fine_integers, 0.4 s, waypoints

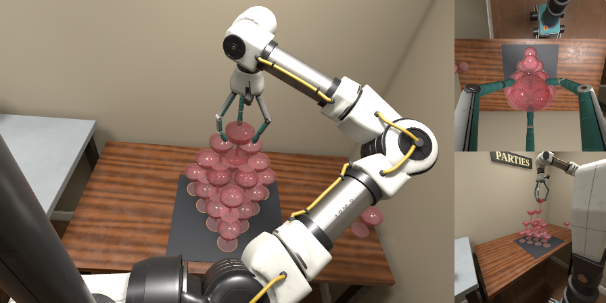R 484 -266 1194, 0 0 -100, 57 82 0, 76, tips 0 -44 199, 39 22 199, -39 22 199. Base. Camera -130 -147 1733, 71 -10 -70, -7 -99 7
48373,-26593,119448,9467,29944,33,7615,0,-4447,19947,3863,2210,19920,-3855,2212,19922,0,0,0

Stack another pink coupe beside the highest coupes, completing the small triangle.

48402,-26605,110895,9354,29983,25,6108,0,-4090,19843,3562,1911,19920,-3444,1981,19861,-3,-41,0
